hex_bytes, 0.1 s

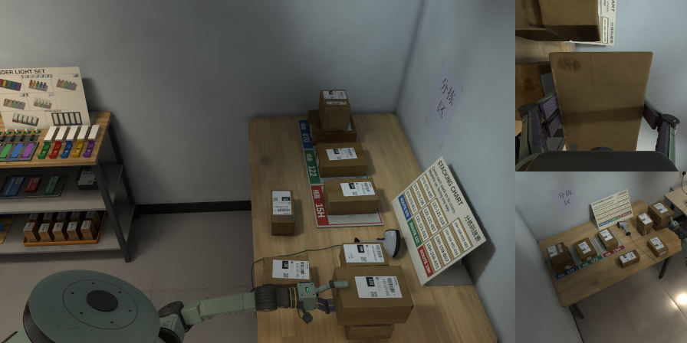R 263 1248 747, 100 2 7, 2 -100 0, 108. Base. Camera 1438, 0 69 73, 100 1 0

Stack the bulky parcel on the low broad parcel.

8069118007F78007F7262800800800
